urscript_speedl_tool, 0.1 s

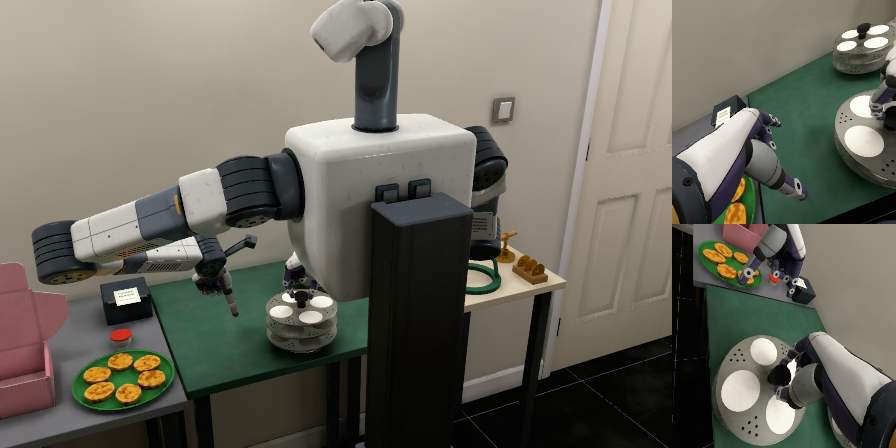R -82 796 1409, 0 100 0, -96 0 28, 16, tips 9 25 124, 17 68 125, 7 45 63, -10 43 56, -22 42 51. L -255 781 1352, 24 97 11, 42 0 -91, 71, tips 15 12 123, 16 -106 124, 6 -44 74, -10 -40 66, -22 -39 60. Base. Camera 937, 0 39 92, 100 -1 0

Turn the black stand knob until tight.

speedl(in_tool([0.000, 0.000, 0.000, 0.00, 0.00, 0.00]), a=5) # right
rq_move(252) # right
set_thumb([0.012, 0.011, -0.001]) # right
set_index([0.000, 0.000, 0.000]) # right
set_middle([0.000, 0.000, 0.000]) # right
set_ring([0.000, 0.000, 0.000]) # right
set_little([0.000, 0.000, 0.000]) # right
speedl(in_tool([0.000, 0.000, 0.000, 0.00, 0.00, 0.00]), a=5) # left
rq_move(66) # left
set_thumb([0.000, 0.000, 0.000]) # left
set_index([0.000, 0.000, 0.000]) # left
set_middle([0.000, 0.000, 0.000]) # left
set_ring([0.000, 0.000, 0.000]) # left
set_little([0.000, 0.000, 0.000]) # left
set_base([0.000, 0.000, 0.00])
